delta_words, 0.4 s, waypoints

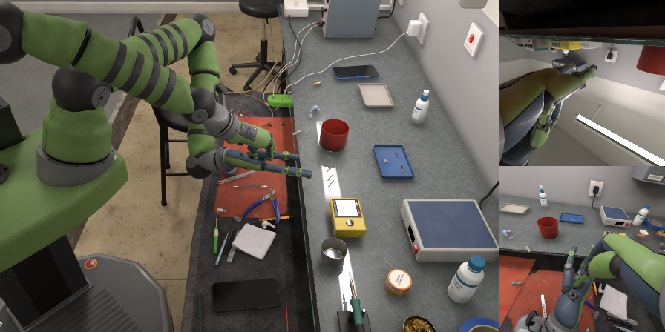R 18 732 830, 8 92 37, 97 1 -24, 0, tips 16 29 146, 15 54 143, 6 33 82. L 74 670 859, 59 -78 22, -63 -27 73, 55, tips 79 -102 99, 37 -166 108, 6 -179 113. Camera 895, 0 68 73, 100 0 0

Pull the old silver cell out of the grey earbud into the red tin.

R down 1 tipaway 2 ccw 5 tipleft 1 open 1t498495499i500501501m500500500 L left 3 up 3 near 1 tipaway 1 tipright 2 open 1t500500500i500500500m500500501
